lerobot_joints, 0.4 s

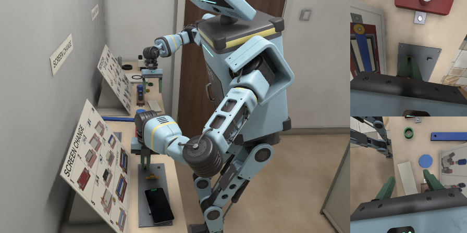R joints 34 82 -35 120 -87 68 -68, 334 -360 883, -3 35 -94, 99 12 1, 76. L joints 66 42 -74 111 -125 87 -30, 396 184 794, 1 0 -100, -99 10 -1, 9. Torso joints 469. Base. Camera 437 1093 1518, -14 -87 -48, -99 13 6
{"right_j1.pos": 34.1, "right_j2.pos": 82.5, "right_j3.pos": -35.5, "right_j4.pos": 119.9, "right_j5.pos": -87.4, "right_j6.pos": 67.7, "right_j7.pos": -67.7, "right_grip.pos": 69, "left_j1.pos": 65.6, "left_j2.pos": 41.8, "left_j3.pos": -74.4, "left_j4.pos": 110.9, "left_j5.pos": -124.6, "left_j6.pos": 87.2, "left_j7.pos": -30.3, "left_grip.pos": 8, "t1.pos": 468.6, "forward.pos": 0.0, "left.pos": 0.0, "turn_left.pos": 0.0}

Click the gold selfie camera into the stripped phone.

{"right_j1.pos": 34.0, "right_j2.pos": 82.6, "right_j3.pos": -35.5, "right_j4.pos": 120.0, "right_j5.pos": -87.4, "right_j6.pos": 67.6, "right_j7.pos": -67.7, "right_grip.pos": 69, "left_j1.pos": 65.7, "left_j2.pos": 41.9, "left_j3.pos": -74.4, "left_j4.pos": 111.4, "left_j5.pos": -124.1, "left_j6.pos": 87.7, "left_j7.pos": -30.2, "left_grip.pos": 7, "t1.pos": 468.6, "forward.pos": 0.0, "left.pos": -0.1, "turn_left.pos": 0.0}
